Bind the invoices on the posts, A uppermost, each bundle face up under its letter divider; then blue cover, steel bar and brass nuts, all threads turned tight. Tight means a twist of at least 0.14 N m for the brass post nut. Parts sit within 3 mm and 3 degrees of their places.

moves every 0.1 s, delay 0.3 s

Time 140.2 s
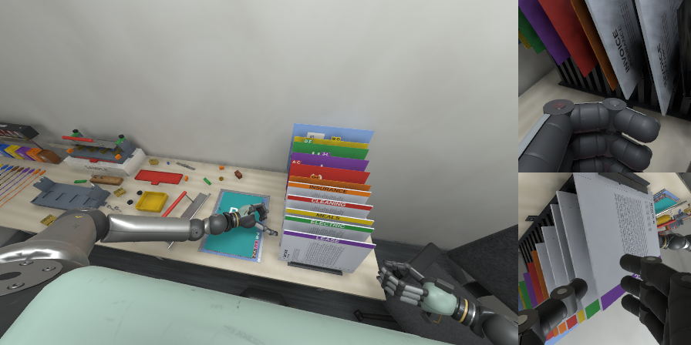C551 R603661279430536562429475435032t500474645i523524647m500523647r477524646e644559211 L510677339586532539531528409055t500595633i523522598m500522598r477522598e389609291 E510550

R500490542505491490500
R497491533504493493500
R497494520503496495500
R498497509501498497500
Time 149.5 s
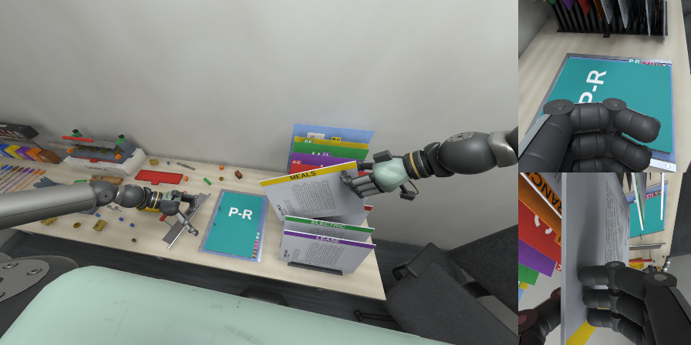C551 R558603324442576530455502410000t500475644i523488627m500489628r477489629e641572243 L440659333581558511499519402055t500595633i523522598m500522598r477522598e358565268 E510550

R463475511497502503500e483478537 L487507502
R471483507495505505500 L495502500
R478491503493507508500
R485498500490509510500
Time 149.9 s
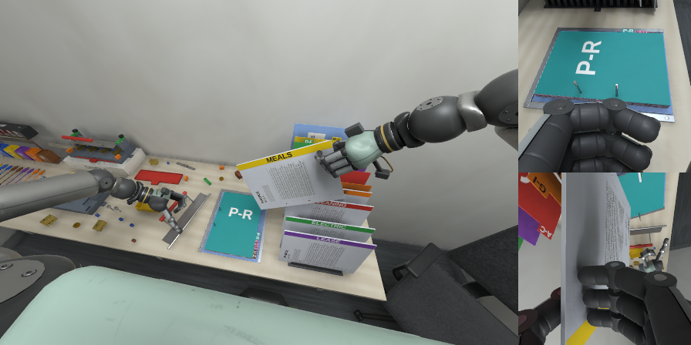C551 R540591331442576529454499411000t500475644i523488627m500489628r477489630e635563263 L426665336578563502490515402055t500595633i523522598m500522598r477522598e361569273 E510550

R489503497488510511500
R490505497488511510500
R489505497488511510500
R489504497488511511500
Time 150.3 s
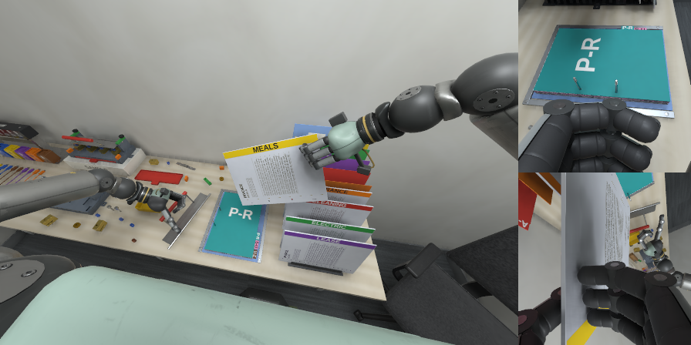C551 R530588333436573526445481419000t500475644i523488627m500489628r477489630e630562271 L426666336578563502490514402055t500595633i523522598m500522598r477522598e361570274 E510550

R489504497488511511500
R490505496488511511500
R489507496489510511500
R487511496491511512500
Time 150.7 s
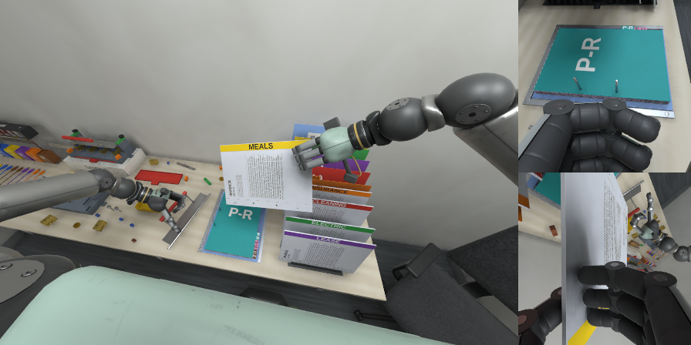C551 R525591332430567524437458435000t500475644i523488627m500489628r477489630e630567271 L425666336578563502490515402055t500595633i523522598m500522598r477522598e361570274 E510550

R483517496493512512500
R480524495495513513500
R477528495497514514500
R476530495499515514500
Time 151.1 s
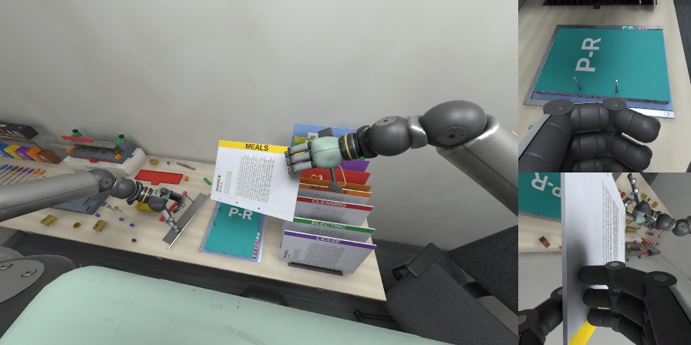C551 R518595331424559527436439454000t500475644i523488627m500489629r477489630e630575270 L425666336578563502490515402055t500595633i523522598m500522598r477522598e361570274 E510550

R476531494499514513500
R476532494499514514500
R476531495499515514500
R475531494499515513500
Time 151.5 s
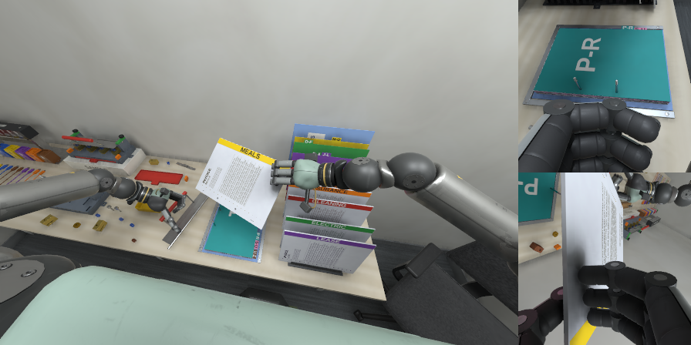C551 R508608330421546541441425470000t500475644i523488627m500489629r477489630e628590264 L425666337578563502490515402055t500595633i523522598m500522598r477522598e361570274 E510550

R475531494499514513500
R475532494499515514500
R477532494500515513500
R479532491500515512500
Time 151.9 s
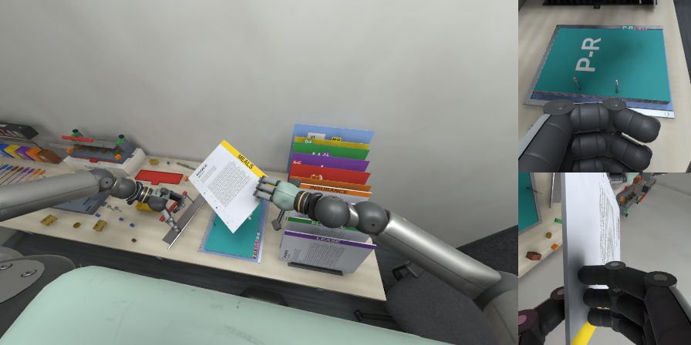C551 R497622329424532556452414484000t500474644i523488627m500489629r477490630e620610254 L425666337578563502490515402055t500595633i523522598m500522598r477522598e361570274 E510550

R484532488499516511500
R490534482498518510500
R496534478498518508500
R499534476498518506500
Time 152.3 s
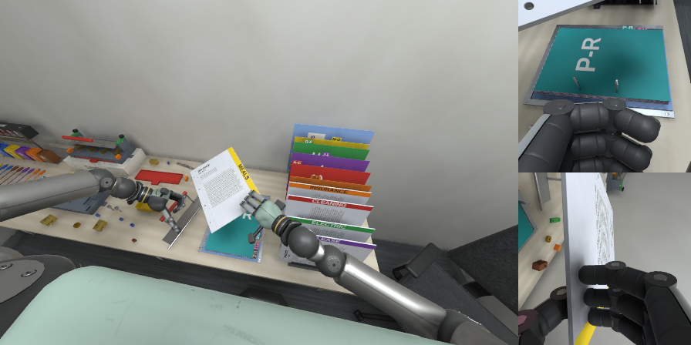C551 R487636327433520572467406496000t500474644i523489628m500489629r477490630e604630239 L426666337578563502490515402055t500595633i523522598m500522598r477522598e362570274 E510550

R500535475498519506500
R501535475498519506500e460509464
R500534477498518506500
R500534478498517506500
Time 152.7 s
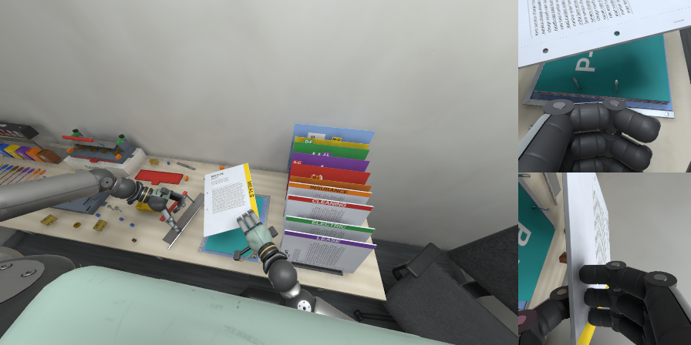C551 R486652319453518586478403509000t500474644i523489629m500489629r477490630e587640219 L426666337578563502490515402055t500595633i523522598m500522598r477522598e362570274 E510550

R500531481498514506500
R501527486499510504500 L501499499
R501521491500506502500
R501513496500503501500
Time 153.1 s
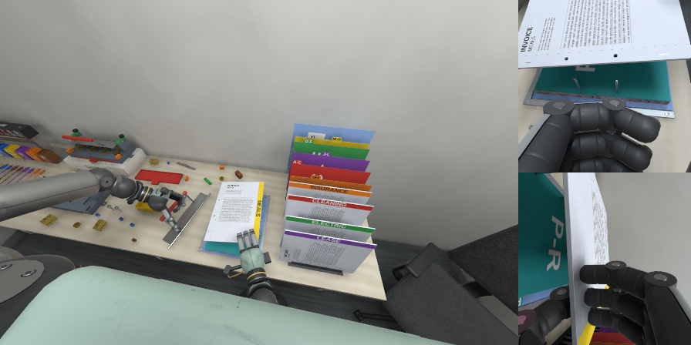C551 R487668310476519595490402517000t500474644i523489629m500489629r477490630e570642204 L426666337578563502490515402055t500595633i523522598m500522598r477522598e362570274 E510550

R501507499
hold
R500499499
hold
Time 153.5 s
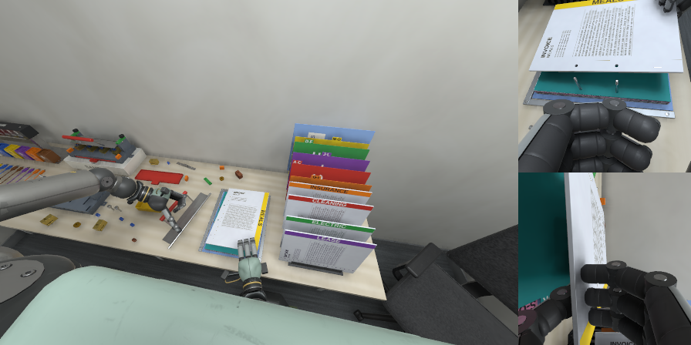C551 R487676307483520596494402520000t500474644i523489630m500490629r477490630e562642200 L426666337578563502490515402055t500595633i523522598m500522598r477522598e362570275 E510550

hold
hold
hold
hold
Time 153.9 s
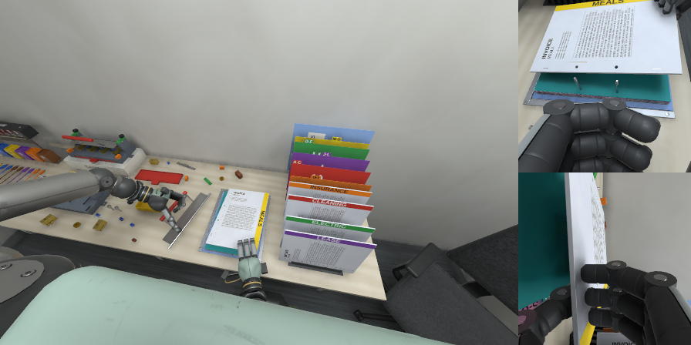C551 R487677307483520596494402520000t500474644i523489630m500490629r477490630e562642200 L426666337578563502490515402055t500595633i523522598m500522598r477522598e362570275 E510550

R502499499 L502499498
R503498499
hold
R501499499
hold
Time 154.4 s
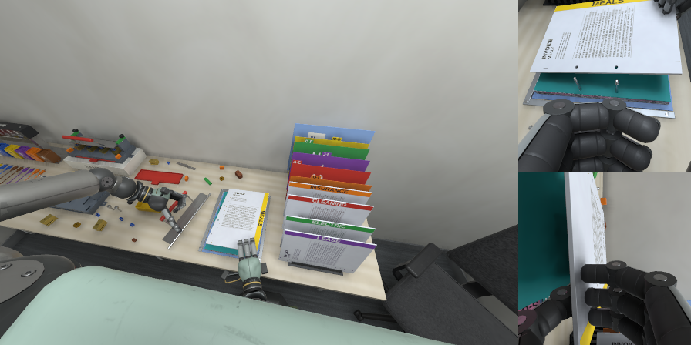C551 R487677307483520596494402520000t500474644i523489630m500490629r477490630e562642200 L426666337578563502490515402055t500595633i523522598m500522598r477522598e362570275 E510550

R501499499502500500500
R501497499
R501496499
R501497498504499501500
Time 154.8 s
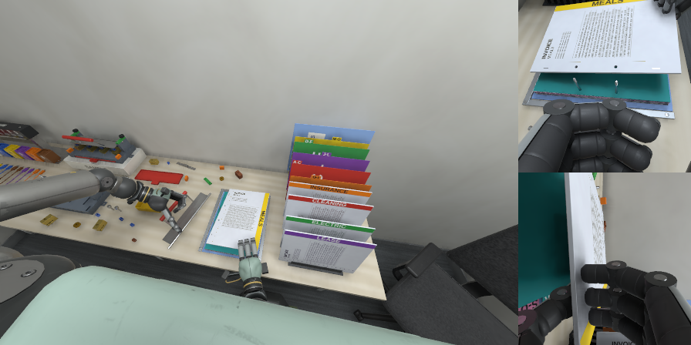C551 R488677307483520596494402520000t500474644i523489630m500490629r477490630e562642200 L426666337578563502490515402055t500595633i523522598m500522598r477522598e362570275 E510550

R502499497506498501500
R502502497506498501500
R501503498505499501500
R501502499503499501500
